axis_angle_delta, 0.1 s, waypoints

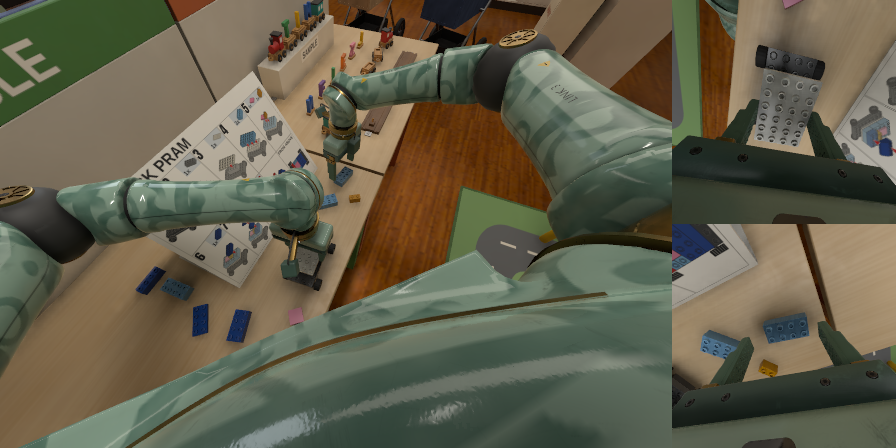R 546 -217 55, -1 0 -100, 55 -84 0, 84. L 322 -36 76, 1 1 -100, 66 75 1, 63. Base. Camera 119 -25 556, 44 -18 -88, -38 -93 0

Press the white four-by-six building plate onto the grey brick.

right position: -0.1 0.1 0.0; rotation: -0.31 -0.72 -0.61 0.3
left position: -0.3 0.0 -0.6; gripper: 5.3
base: 0.0 0.0 -0.1
